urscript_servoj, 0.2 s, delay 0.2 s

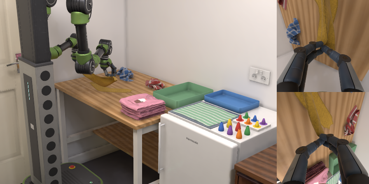R joints -35 -1 107 5 -113 33, 446 -4 156, 53 3 -85, 85 5 53, 0, tips 0 -3 144, 12 0 144, -12 5 146. L joints 16 -16 122 -4 -113 -24, 400 292 157, 53 -5 -85, -84 10 -53, 0, tips 0 5 144, 12 -7 146, -12 -4 146. Torso joints 757. Base. Camera -1068 -2205 956, 59 74 -33, 78 -62 0
servoj([-0.6051, -0.0091, 1.8637, 0.0804, -1.9724, 0.5703]) # right
rq_move(255) # right
set_thumb([0.000, -0.003, 0.144]) # right
set_index([0.012, 0.000, 0.144]) # right
set_middle([-0.012, 0.005, 0.146]) # right
servoj([0.2834, -0.2854, 2.1278, -0.0670, -1.9643, -0.4204]) # left
rq_move(255) # left
set_thumb([0.000, 0.005, 0.144]) # left
set_index([0.012, -0.007, 0.146]) # left
set_middle([-0.012, -0.004, 0.146]) # left
set_torso([0.757])
set_base([0.000, 0.000, 0.0000])

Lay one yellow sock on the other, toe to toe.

servoj([-0.5849, 0.0205, 1.8479, 0.0514, -1.9670, 0.4972]) # right
set_thumb([0.000, 0.026, 0.124]) # right
set_index([0.012, -0.020, 0.132]) # right
set_middle([-0.012, -0.021, 0.131]) # right
servoj([0.2782, -0.2917, 2.1503, -0.0388, -1.9637, -0.3282]) # left
rq_move(254) # left
set_thumb([0.000, -0.025, 0.124]) # left
set_index([0.012, 0.017, 0.132]) # left
set_middle([-0.012, 0.020, 0.132]) # left
set_base([0.000, 0.000, -0.0005])
